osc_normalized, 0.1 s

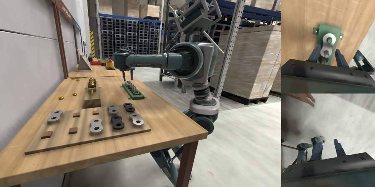R 298 -451 166, 1 0 -100, -20 -98 0, 38. L 474 74 73, -7 -10 -99, -68 -72 12, 48. Base. Camera -65 911 307, 43 -84 -33, -88 -46 4

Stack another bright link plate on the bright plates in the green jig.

[0.000, 0.000, 0.000, 0.000, 0.000, 0.000, 0.31, -0.001, 0.074, 0.102, 0.000, 0.000, 0.000, 0.12, 0.000, 0.000, 0.000]
